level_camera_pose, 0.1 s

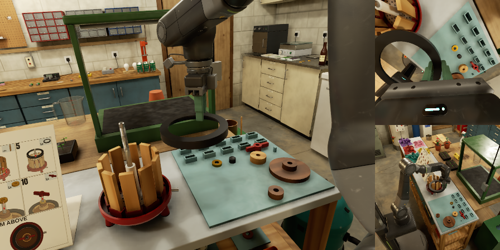R 22 235 593, 0 100 -1, 32 1 95, 20. Base. Camera 471, -3 41 91, 100 7 0
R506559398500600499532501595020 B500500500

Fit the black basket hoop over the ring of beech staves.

R493547398500600498521502598000
